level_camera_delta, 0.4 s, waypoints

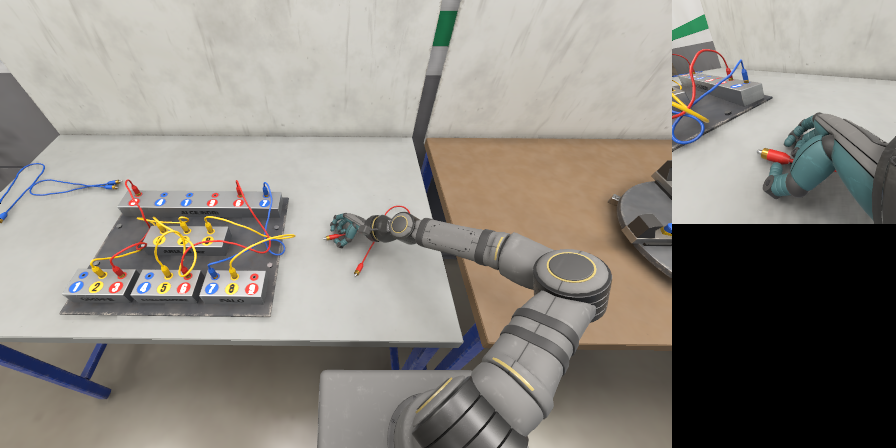R -9 653 502, -72 67 -19, -25 0 97, 17, tips 14 19 91, 14 60 91, 5 36 63. Base. Head 0 50. Camera 652, 0 77 64, 100 0 0

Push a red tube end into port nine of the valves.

R500501500500500500492t500504500i501492500m499500500 B500500500
